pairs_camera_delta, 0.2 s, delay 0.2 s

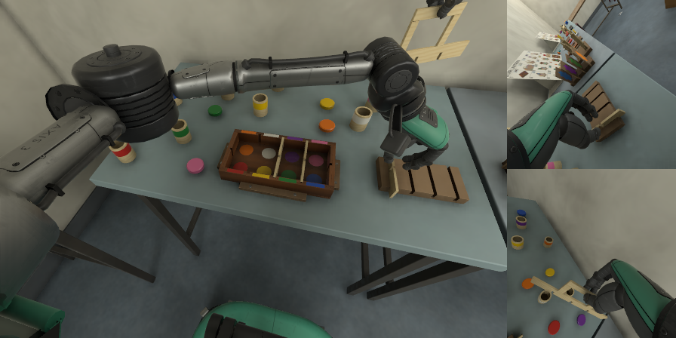R 317 -276 384, 4 59 81, -22 -78 58, 1, tips 15 37 124, 24 52 126, 6 54 125, -10 42 56, -22 41 51. L 289 -18 448, 8 44 90, -97 -17 17, 18, tips 15 -30 124, 24 -63 125, 7 -63 126, -10 -40 65, -22 -39 59. Base. Camera 430, -5 -58 -81

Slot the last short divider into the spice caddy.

R: position x=-1 y=+0 z=+0 grip=-1 thumb thumb_x=+2 thumb_y=+11 thumb_z=-3 index index_x=-1 index_y=-7 index_z=-3 middle middle_x=+0 middle_y=-5 middle_z=-2 ring ring_x=+0 ring_y=+0 ring_z=+0 little little_x=+1 little_y=-1 little_z=+0 | L: position x=+1 y=+1 z=+4 rotation rx=+0.1 ry=+0.3 rz=-0.3 grip=+1 thumb thumb_x=+0 thumb_y=+0 thumb_z=+0 index index_x=+0 index_y=+0 index_z=+0 ring ring_x=+0 ring_y=+0 ring_z=+0 little little_x=+1 little_y=-1 little_z=-1 | base forward=+0 left=+0 turn_left=+0.0
